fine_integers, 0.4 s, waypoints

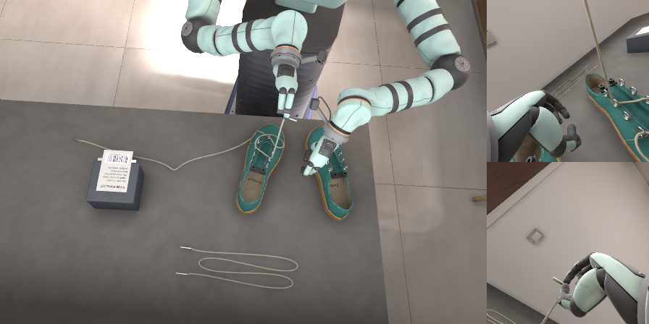R 605 66 311, 70 20 -69, 71 -1 71, 0, tips 14 31 90, 16 43 92, 5 38 54. L 599 148 104, 4 -29 -96, -100 0 -4, 6, tips 15 -26 90, 15 -53 92, 5 -36 62. Base. Camera 1020 50 1014, -39 -5 -92, -28 96 6
60533,6608,31138,17516,18729,9381,0,1447,3137,9036,1644,4282,9152,546,3774,5439,59948,14792,10412,20695,-20843,3528,615,1475,-2605,9017,1493,-5328,9169,507,-3631,6207,0,0,0

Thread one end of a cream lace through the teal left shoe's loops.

58484,2893,29138,17566,18797,9321,144,1487,3520,8865,1612,3981,8956,548,3779,5435,59953,13336,10612,20889,-21511,4339,573,1483,-2613,9017,1493,-5317,9160,504,-3672,6194,42,-47,6
